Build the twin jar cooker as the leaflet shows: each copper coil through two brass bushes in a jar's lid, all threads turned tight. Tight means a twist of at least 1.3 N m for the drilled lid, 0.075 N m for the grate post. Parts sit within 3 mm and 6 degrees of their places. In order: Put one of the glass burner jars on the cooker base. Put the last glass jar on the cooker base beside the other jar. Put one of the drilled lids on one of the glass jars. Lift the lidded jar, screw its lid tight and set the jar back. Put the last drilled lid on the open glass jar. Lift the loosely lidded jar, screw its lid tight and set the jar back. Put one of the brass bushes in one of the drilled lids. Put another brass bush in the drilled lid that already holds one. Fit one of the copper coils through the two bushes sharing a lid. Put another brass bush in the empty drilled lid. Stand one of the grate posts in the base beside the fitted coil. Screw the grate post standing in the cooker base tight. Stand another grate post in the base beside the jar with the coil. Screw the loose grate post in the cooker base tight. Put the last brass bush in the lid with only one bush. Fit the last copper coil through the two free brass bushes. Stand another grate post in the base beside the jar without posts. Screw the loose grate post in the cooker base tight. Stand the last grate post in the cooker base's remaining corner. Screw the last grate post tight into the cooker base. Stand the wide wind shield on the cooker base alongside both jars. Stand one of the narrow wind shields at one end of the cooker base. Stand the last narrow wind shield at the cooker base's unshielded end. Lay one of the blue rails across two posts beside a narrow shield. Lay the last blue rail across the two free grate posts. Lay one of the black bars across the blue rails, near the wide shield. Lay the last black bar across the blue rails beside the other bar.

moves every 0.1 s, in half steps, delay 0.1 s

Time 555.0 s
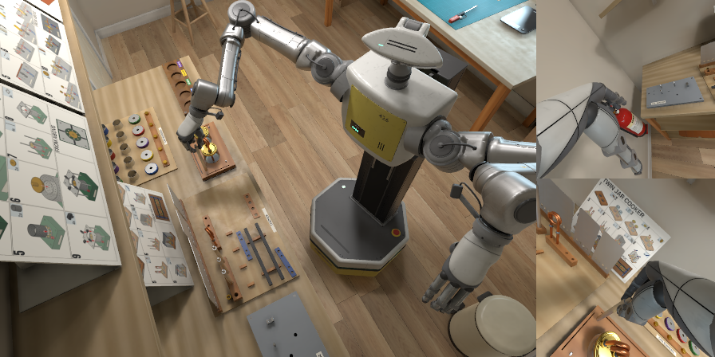C558 R408757446501600500411501455000t517540634i517564635m507547572r489545563e458696542 L575694302500600500559500581104t509510633i525388635m506387636r489387631e675660346

R500496500501616502500t500509497i502487496m500500497r500501497
R501496502502612503500t500509497m500500497
R501496502504576502500t500510497i502488496m500501498r500501499e460530433
R503496501504532502500t501511496i502489496
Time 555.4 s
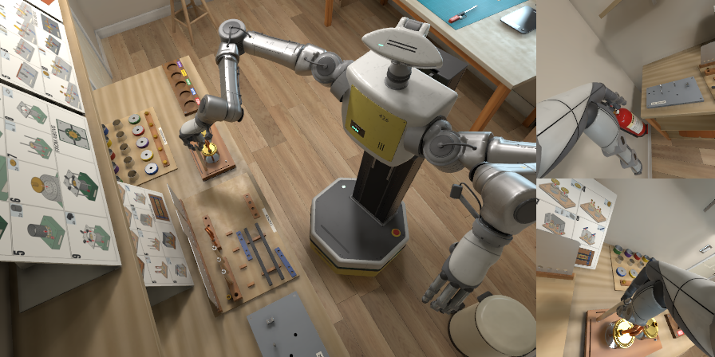C558 R408757445500600499403501525000t517539634i517563635m507548568r489546560e448705529 L575694301500600500559500581104t509510633i525388635m506387636r489387631e675660346

Rt501511496
Rt501511496
Rt501511497
R501496502t501511497
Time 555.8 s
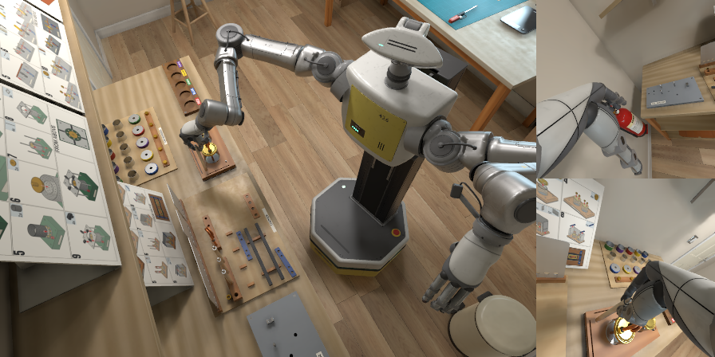C558 R408757445500600500404500527001t517539634i517563635m507548568r489546560e447705527 L575694302500600500559500581104t509510633i525388635m506387636r489387631e676660346

Rt500506498i501494498
R501496502500496500500t500501500i500499500
R501496502500478500500t500499500i500501500
R501498502500442500500
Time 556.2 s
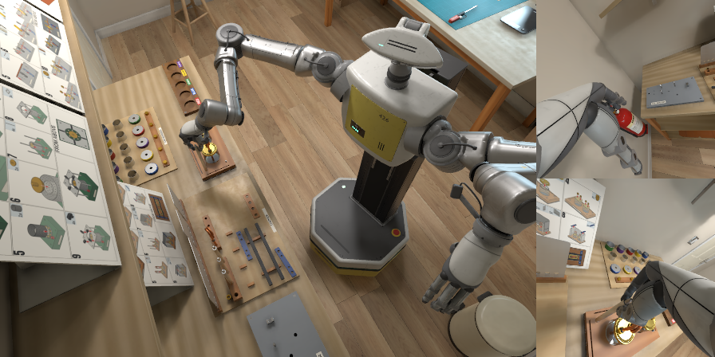C558 R408757445500600500402500521003t516537634i517564636m507548568r489546560e448704529 L575694301500600500559500581104t509510633i525388635m506387636r489387631e676660346

R502498503499412498500t500500499i500501499
R503498505499400498500t500499500i500501500
R502498503497398499500t500498499i500503500
R501498502497398499500t500498500
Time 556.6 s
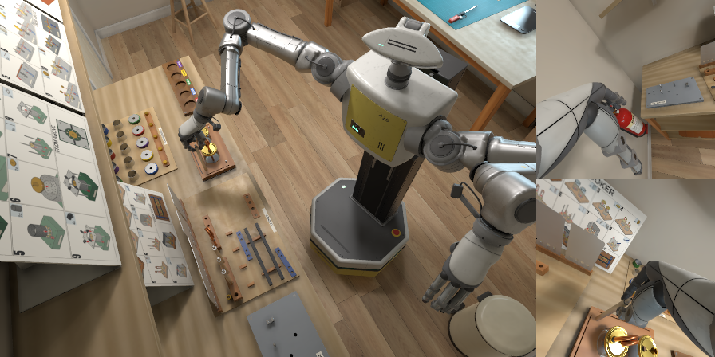C558 R408757445501600502410501457005t516536634i517566635m507548568r489546560e457697541 L575694302500600500559500581104t509510633i525388635m506387636r489387631e676660346

R501498502497400499500t500499500
R499496503496404501500i499501500m500501503r500498504
R499496503496408501500t500499500m500500505r500499506
R499496503497408499500m500497506r500499506
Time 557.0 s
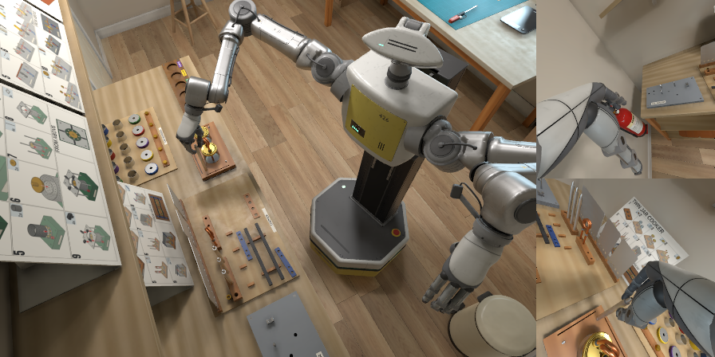C558 R408757446500600502457501410007t516535634i517568635m507549571r489545564e460693545 L575694302500600500559500581104t509510633i525388635m506387636r489387631e675660346

R502496499499408498500m499499507r500499506
R503496498499404498500t500499501m499501504e462528454
R503496498499400498500m499501504r500499503
R503496498499398498500
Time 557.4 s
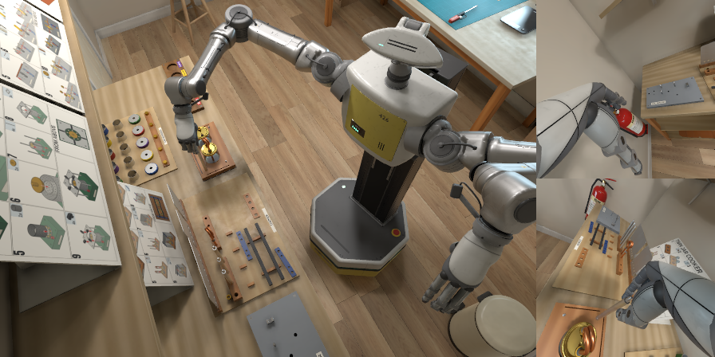C558 R408757446499600501513501401009t516533634i517568635m507548577r489544570e456695540 L575694302500600500559500581104t509510633i525388635m506387636r489387631e675660346

R504498499501404497500m500500502
R504498499501438497500m500500501
R504496499501474497500m500500501
hold
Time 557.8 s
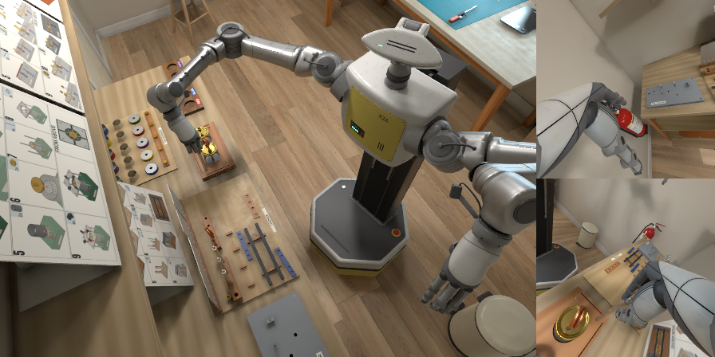C558 R408757445499600499563500422008t516533635i517568635m507547579r489543571e448704527 L575694301500600500559500581104t509510633i525388635m506387636r489387631e676660346

R504498502
Rt501503500i500499500
R502500499502502499500t501506500i500496500
R502500499502506499500
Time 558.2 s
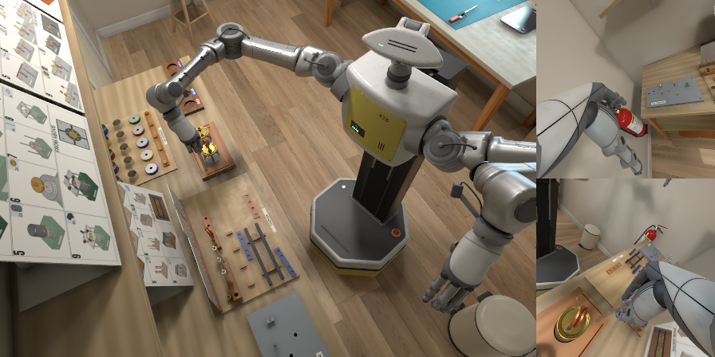C558 R408757446500600500563500422007t516535635i517568635m507547580r489543571e447704527 L575694302500600500559500581104t509510633i525388635m506387636r489387631e676660346

R503498501500508500500t501505500i500496500
R502498503500508500500t500500499i500495500
R504498502500508500500t500504499i500497499
R503498501500514500500t501509497i502492497m500500498r500501498
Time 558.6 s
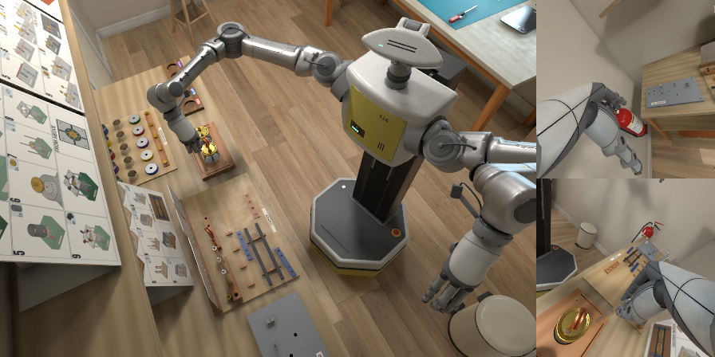C558 R408757445500600500558500419002t516538634i517564636m507547580r489543571e448703528 L575694302500600500559500581104t509510633i525388635m506387636r489387631e676660346

R501498502501550502500t501514496i502488496m500500496r500500497e523472538
R501498502501588502500t501514496i502489496r500500497
R503498505499604503500t501513496m500500497r500500497
R502498503497604502500t501512496i502488496m500500497r500500497
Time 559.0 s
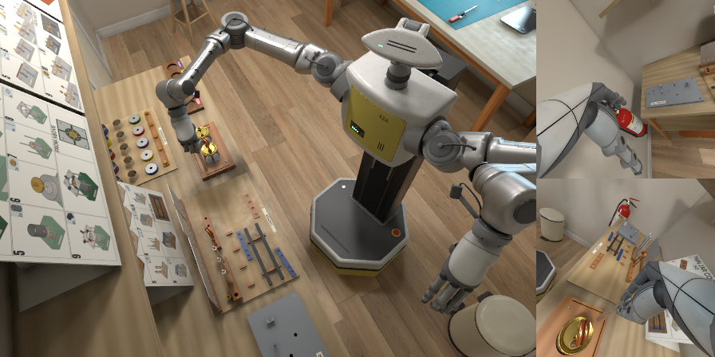C558 R408757446500600502511502401000t517540634i517564635m507548576r489544567e455696538 L575694302500600500559500581104t509510633i525388635m506387636r489387631e676660346

R501498502497600502500t501511496m500500497r500500497
R501498502498594501500t501511496m500500497r500501497
R503498501498592501500t501511496m500500497r500501497
R503498501498596504500t501511496m500500497r500501497
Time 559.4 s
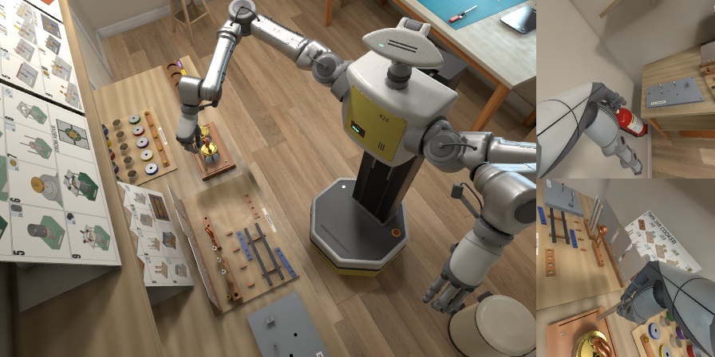C558 R408757446502600502446502416000t517540634i518564635m507548572r489545563e460692544 L575694301500600500559500581104t509510633i525388635m506387636r489387631e675660346

R503498501498600504500
R501498502499606503500t501511497m500500497r500501498
R501498502501612502500e453542445
R500498500501614502500
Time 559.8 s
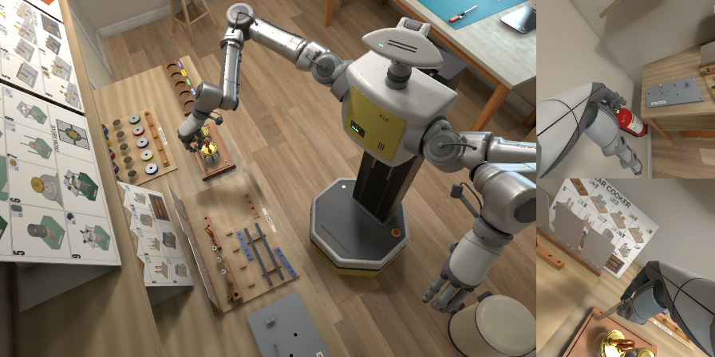C558 R408757445501600500407501464000t517540634i518564635m507548569r489545561e458696542 L575694302500600500559500581104t509510633i525388635m506387636r489387631e675660346

R501498502501612502500t501512496m500501499r500501500
R501496502504576502500
hold
R502496503503506501500
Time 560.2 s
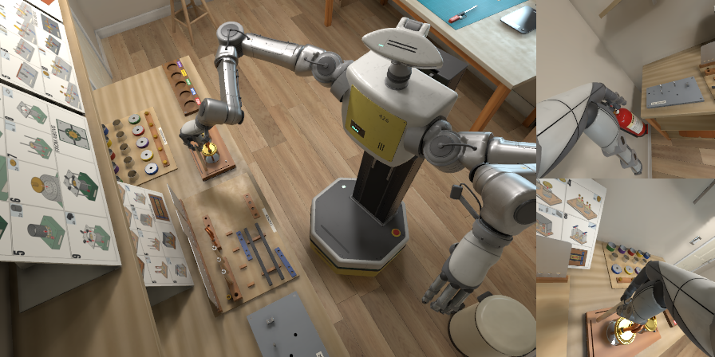C558 R408757445500600499404500527001t517539634i518563635m507549568r489546560e448704529 L575694301500600500559500581104t509510633i525388635m506387636r489387631e675660346

hold
hold
R499498503502498499500t502510497i501491497
R499498503502488499500t500504499i500496499
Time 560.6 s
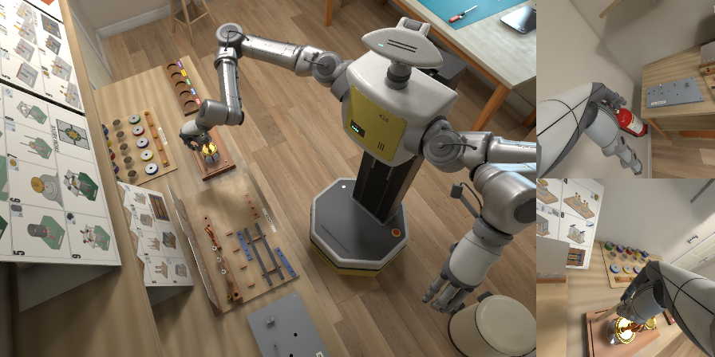C558 R408757445500600500404500527001t517539634i518563635m507549567r489547560e448705527 L575694301500600500559500581104t509510633i525388635m506387636r489387631e676660346

R501498502500456500500t500499500i500501500e520476537
R502498503500422500500
R503498505500402500500i500501500
R501498504497398499500t500499500i500501500
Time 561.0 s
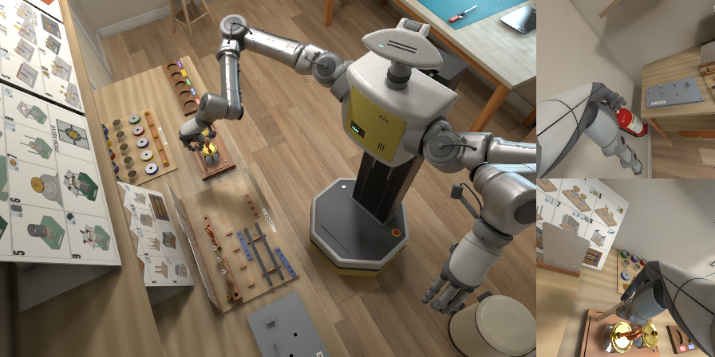C558 R408757445500600501400501491003t516537635i518565636m507549567r489547560e451701534 L575694301500600500559500581104t509510633i525388635m506387636r489387631e675661346

R501498502497398499500t500498500i500502500
R501496502497398499500t500497500i500503500
R501496502497400499500
R499496503497406499500t500497500m500500502r500499502
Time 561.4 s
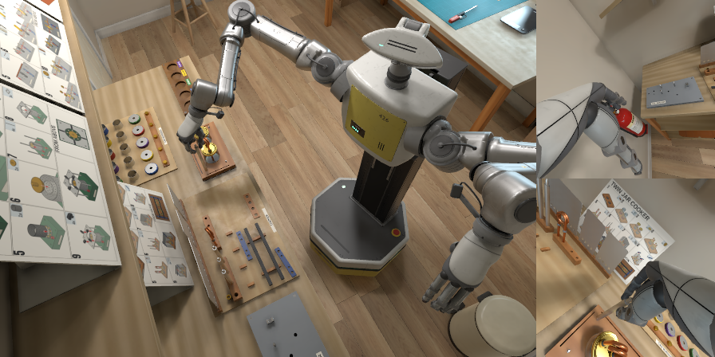C558 R408758446500600502437502422008t516535635i518568636m507549567r489547560e460693545 L575694302500600500559500581104t509510633i525388635m506387636r489387631e675661346

R498496501497408499500i499500500m500499505r500499505
R500496500497408499500m500497506r500499506
R502496499497404499500m500499504r500499506
R503494498499400498500m500500503r500499505
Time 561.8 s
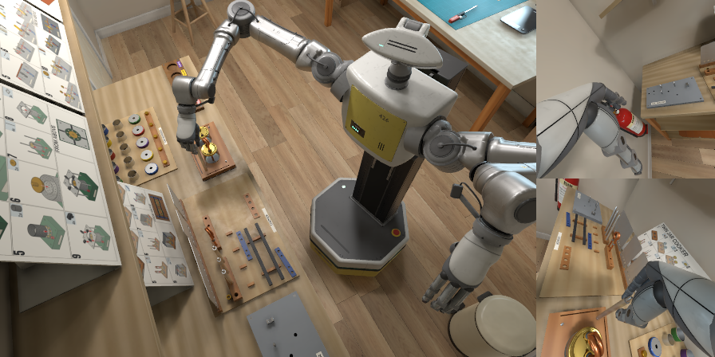C558 R408758446499600501497501400008t516533634i517569636m507546573r489545567e457694541 L575694302500600500559500581104t509510633i525388635m506387636r489387631e675661346

R503494498498398497500m500500502r500499504e449540431
R503496498498398497500m500500502
R503496498499422498500m500500502
R504498499502460499500m500500502
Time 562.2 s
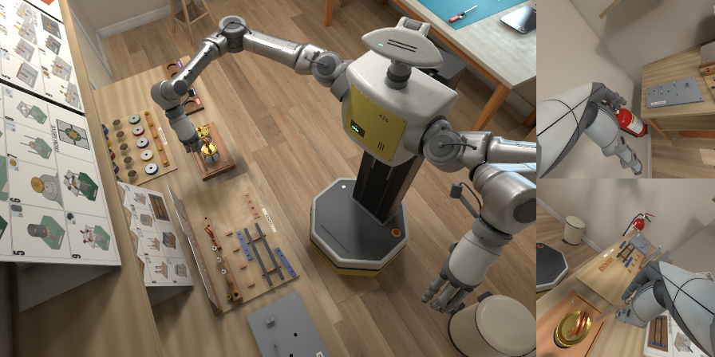C558 R408757446499600499555500416009t516533634i517569636m507547575r489544571e450700531 L575694302500600500559500581104t509510633i525388635m506387636r489387631e675660346

R503496501502488499500m500500502
Rm500500502
Rt500501500i499499500m500501503
R502498499500502500500t501505500i500495500
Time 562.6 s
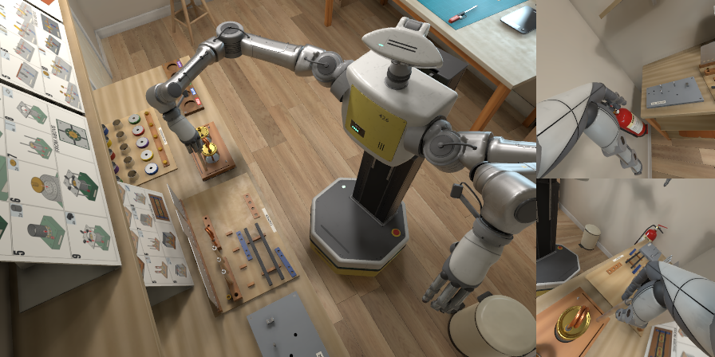C558 R408757446500600500563500422008t516533635i517568636m507547579r489544571e447702527 L575694302500600500559500581104t509510633i525388635m506387636r489387631e676660346

R502498499500504500500t501506500i500494500
R503498501500506500500t501505500i501494500
R504498502500508500500t501505500i500498500
R502498503500508500500t500503499i501495499
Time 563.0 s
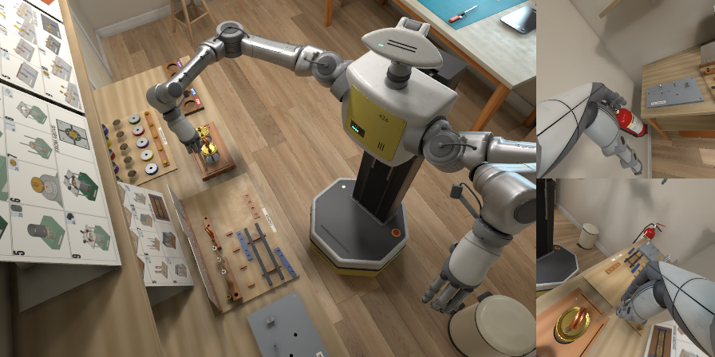C558 R408757445500600500561500420002t516538635i517564636m507547580r489544571e448702527 L575694301500600500559500581104t509510633i525388635m506387636r489387631e676660346

R501500502500508500500t501508497i502490497m500500498r500500498
R501500502500534500500t501512495i502485494m500500496r500500497
R501498502501574502500t501512496r500500497
R502498503499600503500t501513496i502487495m500500497r500500497
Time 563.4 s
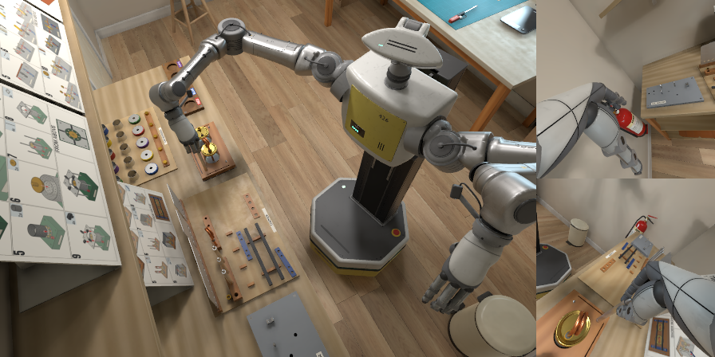C558 R408757445500600501537501407000t517539634i517563636m507548577r489544568e451699533 L575694301500600500559500581104t509510633i525388635m506387636r489387631e676660346

R502498506499606503500t501512496m500500497r500500497
R501498504498602501500t501512496m500500497r500500497
R501498502498594501500t501511496m500500497r500501497
R501498502497590502500t501511496m500500497r500501497
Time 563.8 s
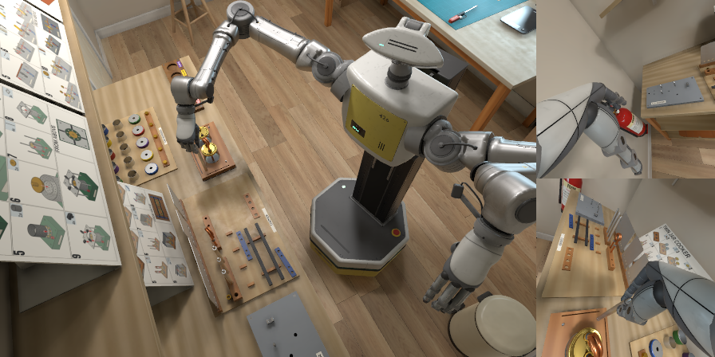C558 R408757445501600502475502403000t517540634i517563636m507548573r489544565e458693542 L576694302500600500559500581104t509510633i525388635m506387636r489387631e676660346

R502498503498592504500t501511496m500500497r500501497
R502498503498596504500t501511496m500500497e495510496
R501498502499602503500t501511496m500500497r500501498
R501498502499610503500t500511496m500501497
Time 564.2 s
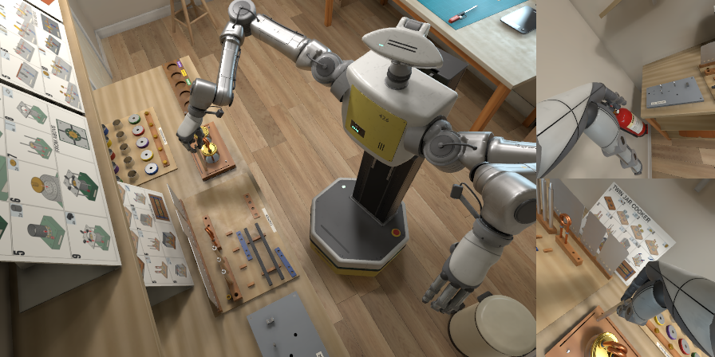C558 R408757445501600500415501447000t517539634i517563636m507548569r489546561e458694543 L575694301500600500559500581104t509510633i525388635m506387636r489387631e675660346

R501496502501614502500t501511497
R501496502501616502500t501511496e442542414
R501496502503594501500t501512496
R502496503504552502500t501512496
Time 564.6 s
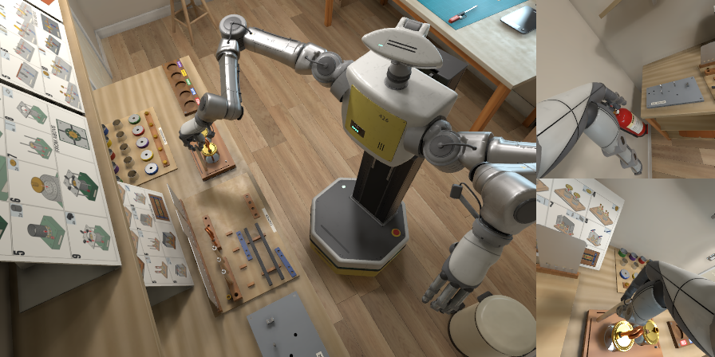C558 R408757445500600499402501520001t517538634i517562635m507549567r489546560e449702530 L575694301500600500559500581104t509510633i525388635m506387636r489387631e675660346

Rt501513496
Rt501513496
R502496503502500499500t501513496
Rt501513496
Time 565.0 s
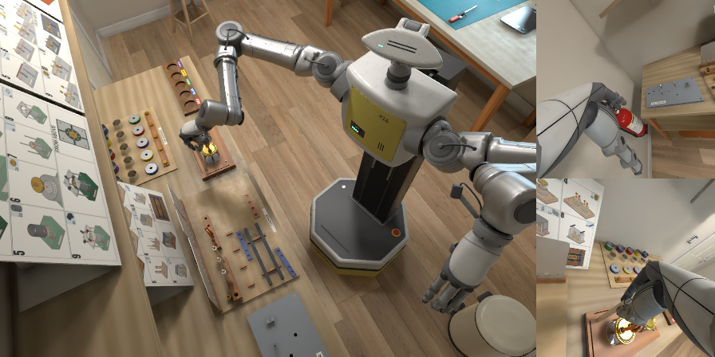C558 R408757445500600500404500527001t517539634i517562635m507549567r489546560e448703527 L575694302500600500559500581104t509510633i525388635m506387636r489387631e676660346

Rt501513496
R502496503500498500500t500507498i501493498
R502496503500496500500t500501500i500499500
R502496503500478500500t500499500i500501500
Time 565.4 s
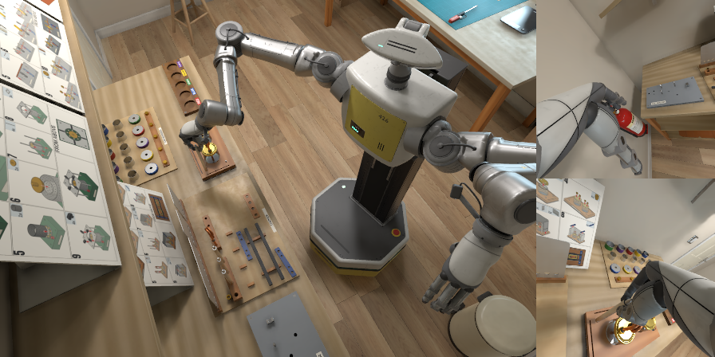C558 R408757445500600500404500527002t517538634i517563636m507549567r489546560e448703527 L575694301500600500559500581104t509510633i525388635m506387636r489387631e676660346

R502498503500442500500
R502498503500412500500t500499500i500500499
R502498503499400498500i500501500
R501498502497398499500t500497500i500503500
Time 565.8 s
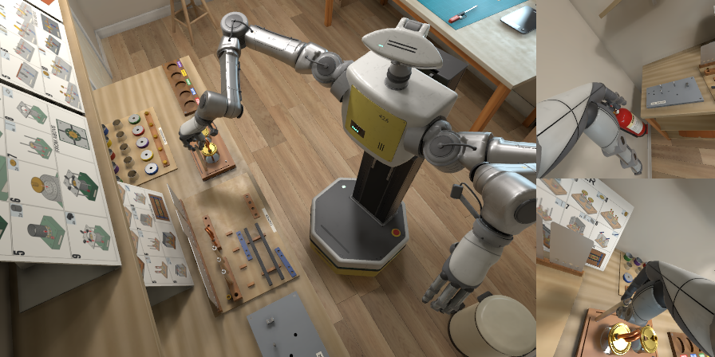C558 R408757446500600501401500484004t516537634i517565635m507549567r489546560e452699535 L575694302500600500559500581104t509510633i525388635m506387636r489387631e676660346

R501498502497398499500i500503500
R503498501497400499500
R501496502496404501500i499501500m500499505r500498505
R499496503497408499500m500499504r500497507
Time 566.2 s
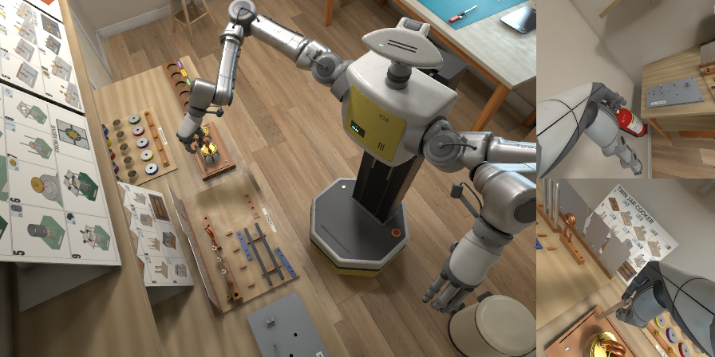C558 R408757445500600502435502424008t516534634i517568636m507549567r489546560e460693544 L575694302500600500559500581104t509510633i525388635m506387636r489387631e675660346

R499496503497410499500t500499500m500499508r500498508
R500496500497408499500m499500504r500500506
R501496497497404499500e463524455
R502496496499400498500m500500502
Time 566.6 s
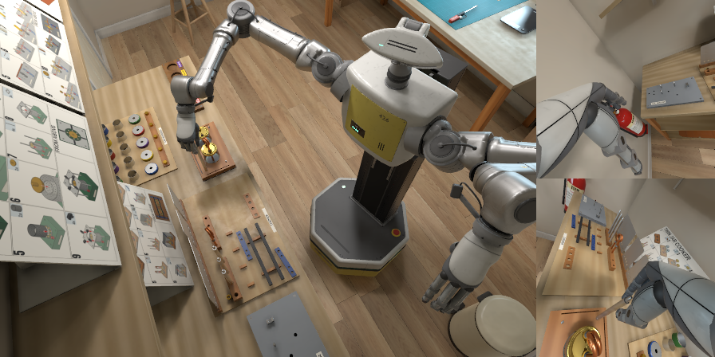C558 R408757446499600501503501400009t516533634i516568636m507548575r489544570e456694540 L575694302500600500559500581104t509510633i525388635m506387636r489387631e675660346

R503496498501398497500
R503496498501400497500m500500502
R503496498499434498500m500500502
R503498498499470498500m500500502
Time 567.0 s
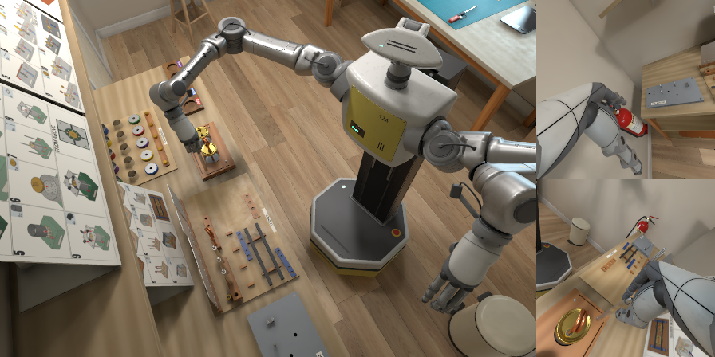C558 R408757445499600500561500421009t516533634i516568636m507547577r489544571e448701528 L575694301500600500559500581104t509510633i525388635m506387636r489387631e675660346

R504498502m500500502r500500501
Rm499500502
Rt500501500i500498500
R502500499502504499500t501504500i501495500m500500501
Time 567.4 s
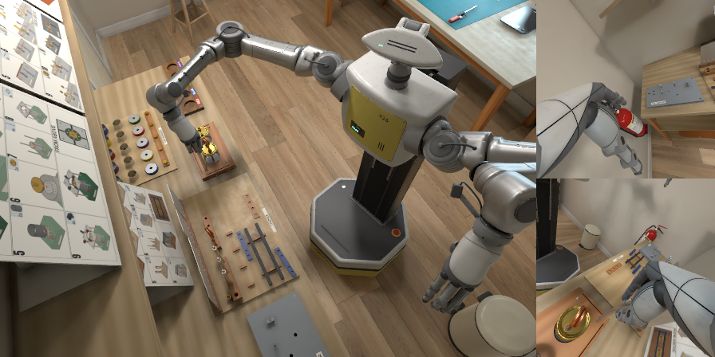C558 R408757446500600500563500423008t516533634i516568636m506547580r489544571e447702527 L575694302500600500559500581104t509510633i525388635m506387636r489387631e676660346

R502500499502506499500i501494500
R503498501500506500500t501504500i501494500
R502496503498508501500t501504500i500499499
R502498503500508500500t500501500i500497499
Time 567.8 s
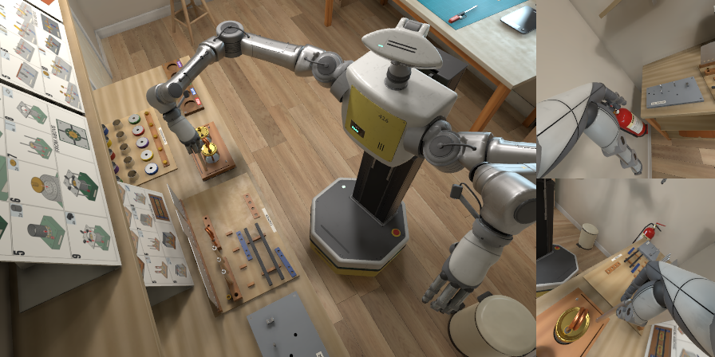C558 R408757445500600500560500420002t516537634i517564636m507547580r489544571e448701528 L575694301500600500559500581104t509510633i525388635m506387636r489387631e676660346

R501498502500512500500t500505498i501492497m500500499r500500499
R501498502501546502500t500509497i502486496m500500496r500500497e520476533
R501498502501584502500t501511496i503485495
R501498504498604501500t500511496i502486495m500500497r500500497
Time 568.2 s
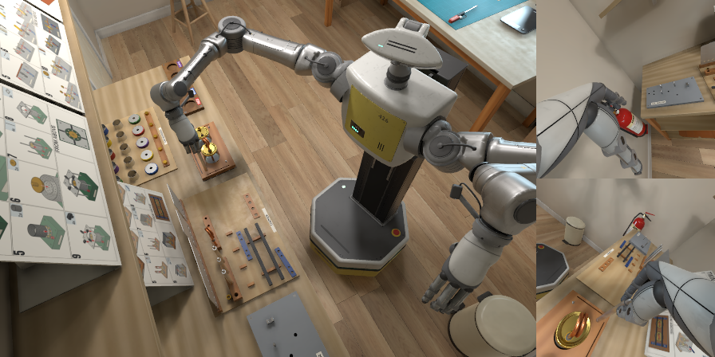C558 R408757445500600501540501409000t517538634i517563636m507547577r489544569e450700531 L575694301500600500559500581104t509510633i525388635m506387636r489387631e676660346

R501498504498606501500t501511496m500500497r500500497
R501498504498600501500t501510497m500500497r500500497
R502498503498592504500t500510497m500500497r500500497
R502498503498590504500t500510497m500500497r500501497
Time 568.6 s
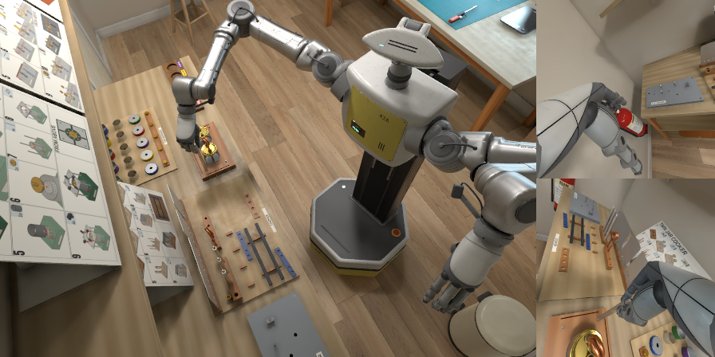C558 R408757445501600502462502407000t517539634i517562636m507548573r489544565e459691543 L575694301500600500559500581104t509510633i525388635m506387636r489387631e675660346

R502498503498592501500t500510497m500500497r500501497
R502498503498598501500t500510497m500500497r500501497
R502498503499604503500t500510497m500500497
R502498503499612503500t500510497m500501497r500501498e458532449
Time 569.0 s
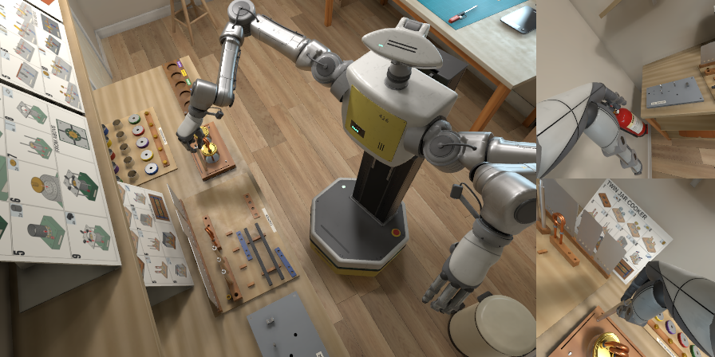C558 R408757445501600500413501452000t517539634i517563636m507548570r489545561e458694542 L575694301500600500559500581104t509510633i525388635m506387636r489387631e675660346

R502498503501616502500t500510497
R502498503503614501500t500510497
R502496503504584502500t500510497r500501500
R504496502504540502500t500511496
